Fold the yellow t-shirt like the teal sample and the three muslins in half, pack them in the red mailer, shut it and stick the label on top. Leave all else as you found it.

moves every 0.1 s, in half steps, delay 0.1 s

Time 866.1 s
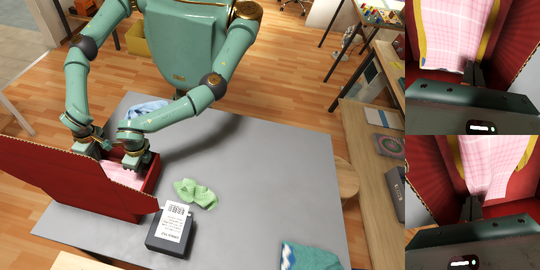C552 R415689363500600497477497403002e403620434 L458688351500600498523502597002e517620392

hold
L500502500500500500500
R499502502502500501510 L500502500498500499510
R499502504502500501508 L502502504500500500508
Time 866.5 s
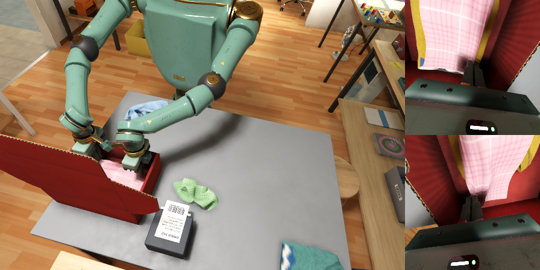C552 R415689363500600498477498403002e404620434 L458688351499600499523502597007e517620392

R504502508500500500508 L502502510502500501508
R502502510501500498500 L501502511503500500500
R502500510503500500500 L501500511
R504498511 L503498513
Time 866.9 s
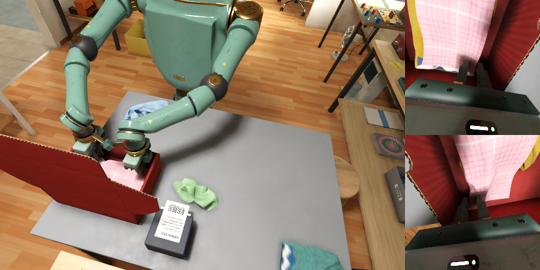C552 R415689365500600499477499403020e402620435 L458688352500600500523500597020e519620391

R504494511 L505494512
R502478507 L502480510
R500460503 L499466504
R500452500 L500460503
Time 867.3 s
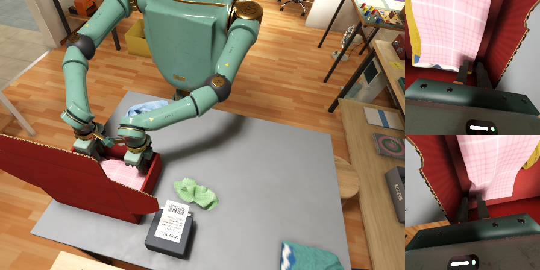C552 R416686366500600500477500403020e399617436 L459684355500600500523500597020e522619389

R502454501500500500504e482464500 L502460504500500500504
R503452505497500500500 L504456508497500500500
R504448511494500501504 L505450512494500501507
R506446515493500502500 L507448516494500501500e528462484
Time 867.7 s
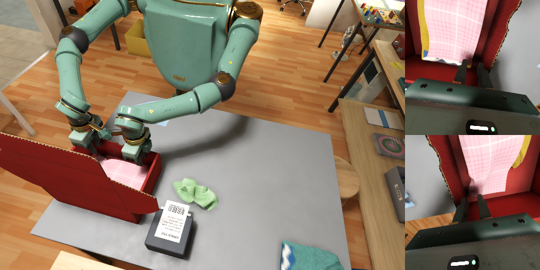C552 R416675367499600498477498403028e393611437 L460675356499600498523502597028e526614386

R506448518493500502505 L509448515493500502504
R507448516493500502500 L509448515493500502500
R507452516494500501500 L509452518494500501500
R511466525496500499500 L518466525497500500500
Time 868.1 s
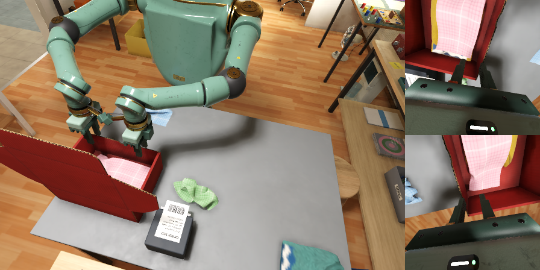C552 R418663370498600492477492403033e387605440 L461663359498600492523508597032e532607384

R517482532 L528482536
R522490536 L532490539
R520492535 L532492537
R511496522 L521496522
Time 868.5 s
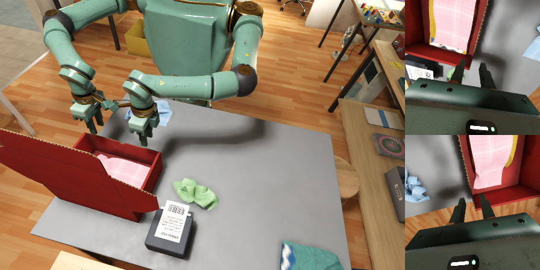C552 R421659377498600491477491403033e383603444 L467658366498600491523509597032e540605382

R504500508
L500504503
hold
hold
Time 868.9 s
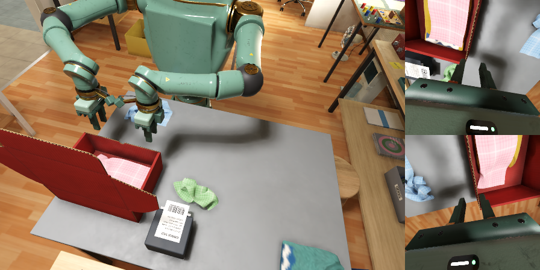C552 R422658379498600491477491403033e383603444 L469658368498600492523509597032e541605382

hold
hold
R499506520503514500500 L503512528501500498500
R500510541504528498497 L506520559504500498497
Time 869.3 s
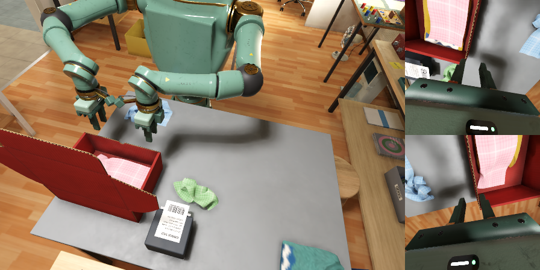C552 R422658380498600492473492404033e382602445 L469659370498600492523508597032e541605382

R499512548504534498500 L508524572506500499500
R499514548505536497500 L507524570506500499500
R500514547505536497500 L508526569507500498500
R500514547505534497500 L508526569507500498500
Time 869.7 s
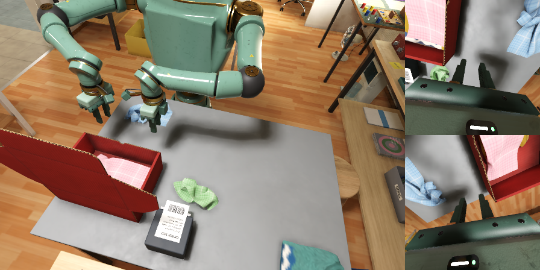C552 R422661391498600496448496414030e377601449 L470664385499600496523504597029e543607382

R501514550505534497500 L507526570507500498500
R499512548505532497497 L507526568506500499497
R500514538504524498500 L505528553
R502516533503518500500 L503532541503500500500
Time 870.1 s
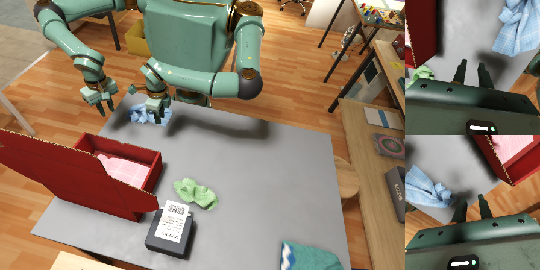C552 R422663400500600499430499428027e373600454 L472669399500600499523501597026e542609382

R499520536503518500500 L500538538
R500522541501520498500 L500546544
R499524546500520500500 L499550551
R500524547500522500500 L499552551
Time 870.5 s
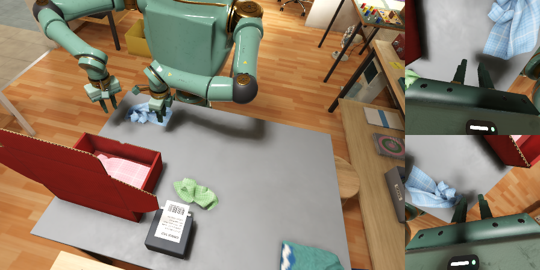C552 R422668409500600500421500439027e370602458 L472678408500600500523500597026e539616384

R502522545500522500500 L499552551e484538513
R499522543500520500500 L500548547
R500520538500518500500 L500540541
R499516530500514500500 L500534531
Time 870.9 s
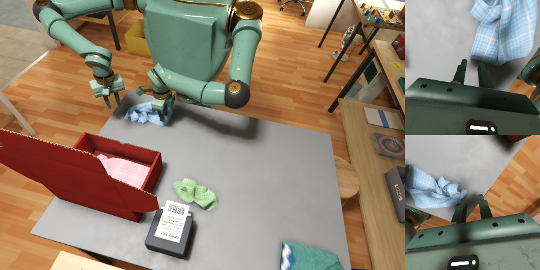C552 R422672418500600500412500452027e367603463 L472688418500600500523500597026e536624387

R500510516 L500520518
R501504506500502500500
R502502501
L500502500
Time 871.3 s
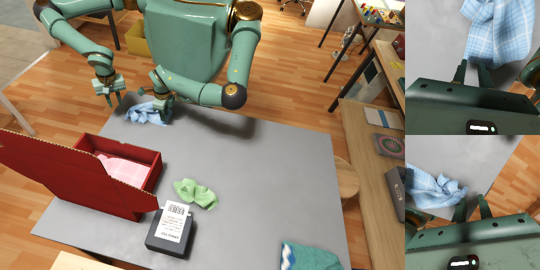C552 R422673420500600500411500455027e367603465 L472690421500600500523500597026e535625388

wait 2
L502512501
L500522503
L500526503
L500524503
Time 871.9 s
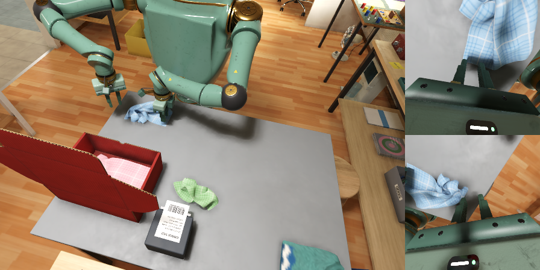C552 R422673420500600500411500455027e367603465 L472693421500600500523500597026e535628389

L502518501
L500514500
L500512500
L500512500
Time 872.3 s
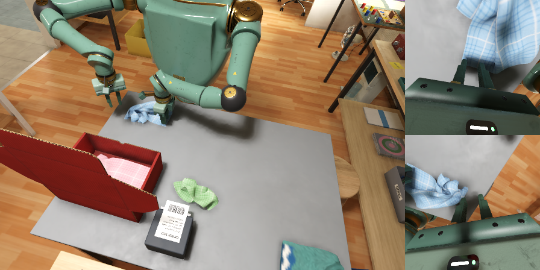C552 R422673420500600500411500455027e367603465 L472697421500600500523500597026e535630390

L500512500
L500512500
hold
hold
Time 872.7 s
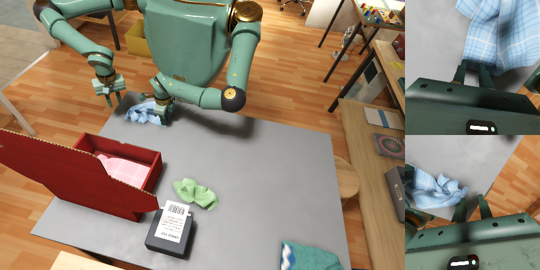C552 R422673420500600500411500455027e367603465 L472698421500600500523500597026e535631390

L500504500500500500496
hold
hold
hold
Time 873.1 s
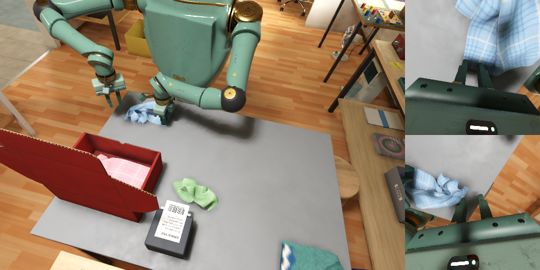C552 R422673420500600500411500455027e367603465 L472698421500600500523500597022e535631390

L502504501500500500496
hold
hold
hold
L500504500500500500496
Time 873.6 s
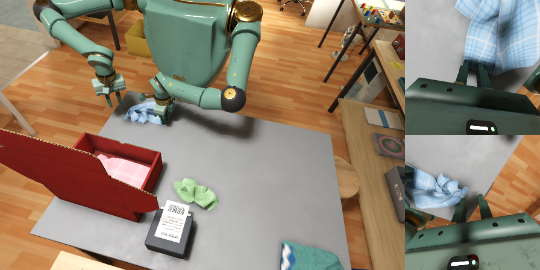C552 R422673420500600500411500455027e367603465 L472698421500600500523500597019e536631390

hold
hold
hold
L500504500499500502496
hold
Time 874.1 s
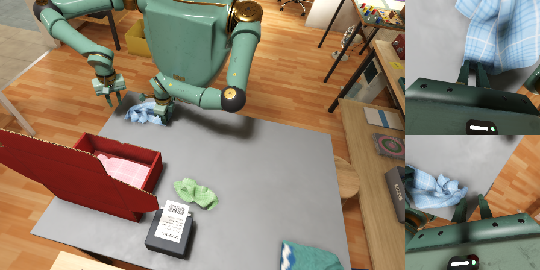C552 R422673420500600500411500455027e367603465 L472698421500600500523500597011e536631390

hold
hold
L501504498498500499497
hold
L500504500500500500500
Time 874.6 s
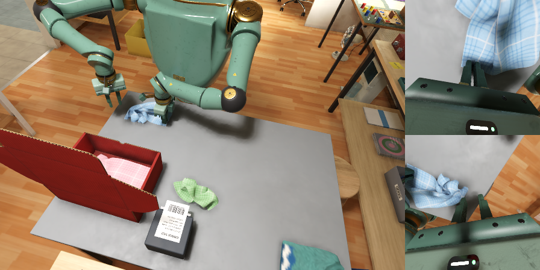C552 R422673420500600500411500455027e367603465 L472698421500600500523500597007e535631390

hold
L501504498500500500497
hold
L500504500500500500507
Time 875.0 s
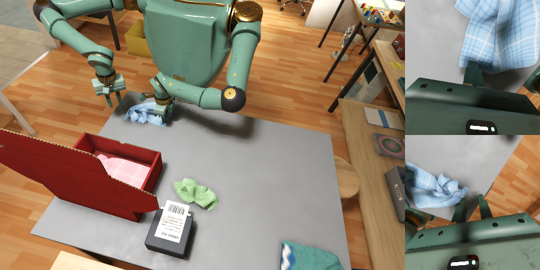C552 R422673420500600500411500455027e367603465 L472698421500600500523500597000e536631390

hold
hold
hold
L501504498500500500495
hold
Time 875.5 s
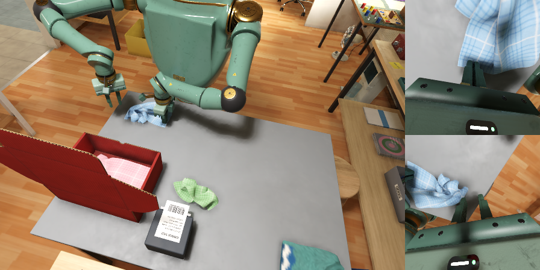C552 R422673420500600500411500455027e367603465 L472698421500600500523500597003e536631390

hold
hold
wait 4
L502490501498500499510
L500478503498500499522
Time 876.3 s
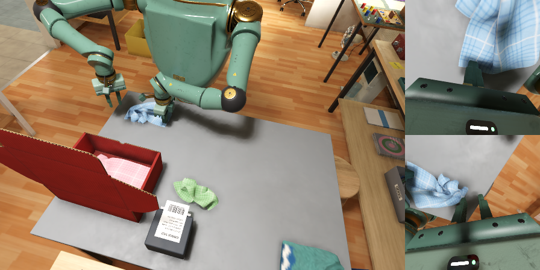C552 R422673420500600500411500455027e367603465 L472697421500600500523500597008e535630390

L497480503
L497490503500500500514
L499496502
L500498500
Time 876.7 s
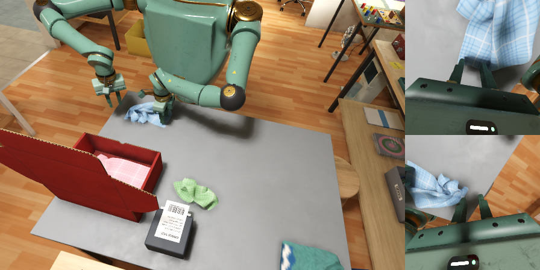C552 R422673420500600500411500455027e367603465 L471694422500600500523500597036e534628389

L500506500
L500514500
L499518502
L497518500
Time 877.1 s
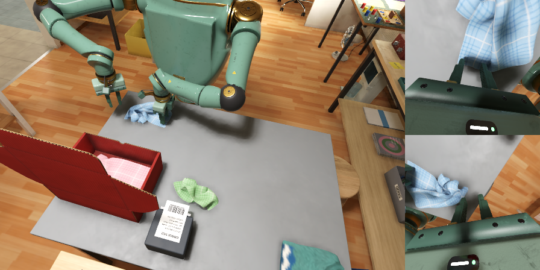C552 R422673420500600500411500455027e367603465 L471696422500600500523500597036e534629390

L500514500
L502512501
L500512500
L500510500
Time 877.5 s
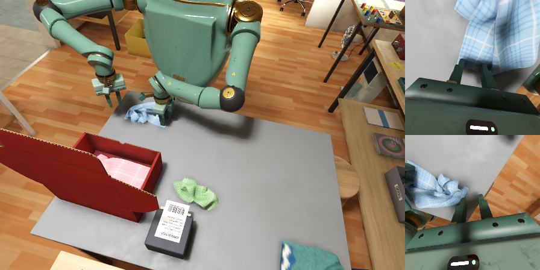C552 R422673420500600500411500455027e367603465 L471698422500600500523500597036e534631390

L500508500
hold
hold
L500508500499500502495
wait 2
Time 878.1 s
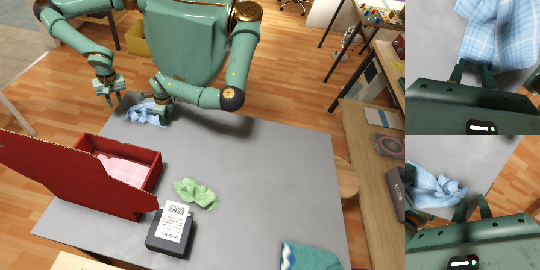C552 R422673420500600500411500455027e367603465 L471698422500600500523500597031e535631390

L501508498500500500500
L501508498500500500495
hold
hold
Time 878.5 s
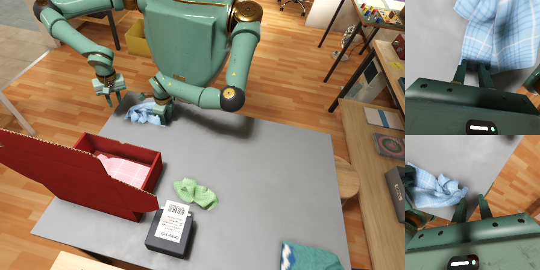C552 R422673420500600500411500455027e367603465 L471698422500600500523500597026e535631390

hold
L501508498500500500495
hold
hold
hold
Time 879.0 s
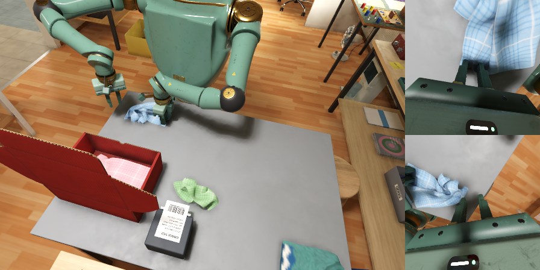C552 R422673420500600500411500455027e367603465 L471698422500600501523499597022e535631390

L500508500497500500496
hold
L501508498500500500500
hold
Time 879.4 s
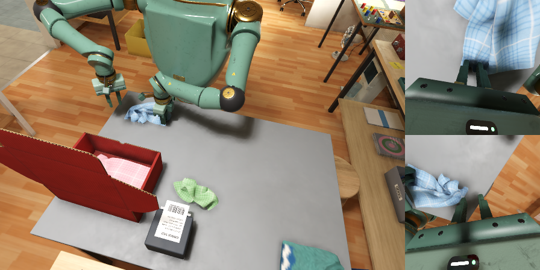C552 R422673420500600500411500455027e367603465 L471698422500600500523500597018e535631390

L501508498500500500495
hold
hold
hold
L501508498500500500496
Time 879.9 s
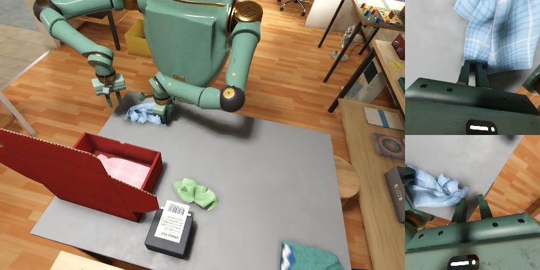C552 R422673420500600500411500455027e367603465 L471698422500600500523500597013e535631390

hold
hold
hold
L500508500498500499497
hold
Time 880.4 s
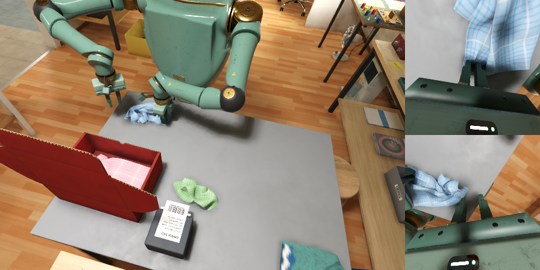C552 R422673420500600500411500455027e367603465 L471698422500600500523500597005e534631390

hold
hold
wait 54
L504498498
L505488497
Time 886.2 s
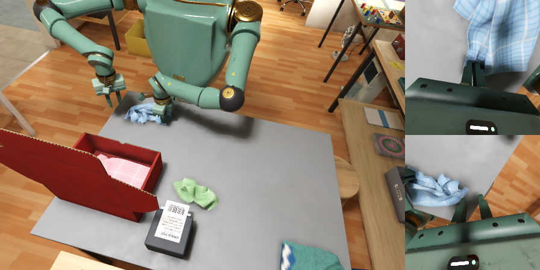C552 R422673420500600500411500455027e367603465 L471698422501600500523500597004e534630390

L505482494499500502495
L508480494
L517486486
L525490476
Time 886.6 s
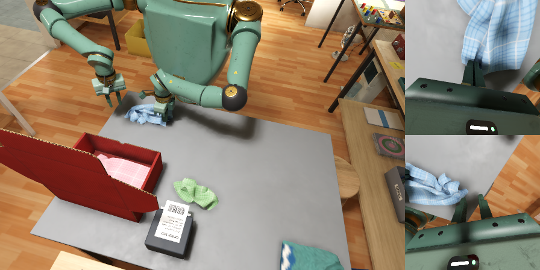C552 R422673420500600500411500455027e367603465 L473694419500600499523501597002e537627388

L531494471e542490490
L531494471
L533494473
L533494470
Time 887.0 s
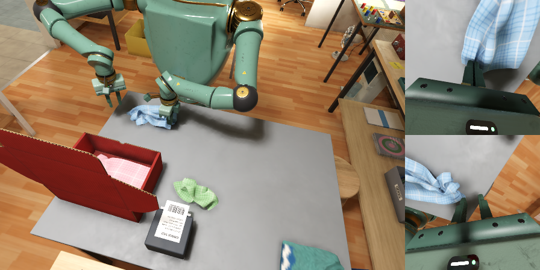C552 R422673420500600500411500455027e367603465 L480692413500600500523500597002e546626387

L534498471
L537502471
L537502471
L537502471
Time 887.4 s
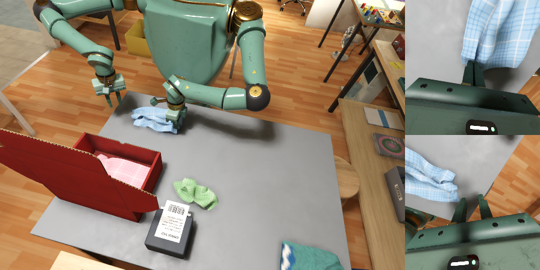C552 R422673420500600500411500455027e367603465 L488691407500600500523500597002e556624386

L537504471
L538504472
L538502472
L536502472
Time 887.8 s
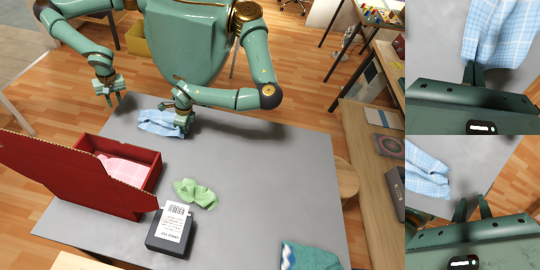C552 R422673420500600500411500455027e367603465 L496691400500600500523500597002e565622387

L521502484
L507504495
hold
hold
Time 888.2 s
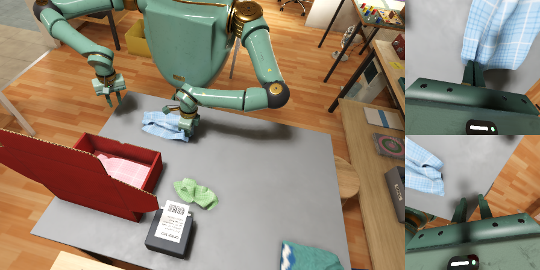C552 R422673420500600500411500455027e367603465 L499692398500600500523500597002e568622388

hold
R514508496500486500500
R529516493500472500500
R534518490500468500500
R534516490500468500500
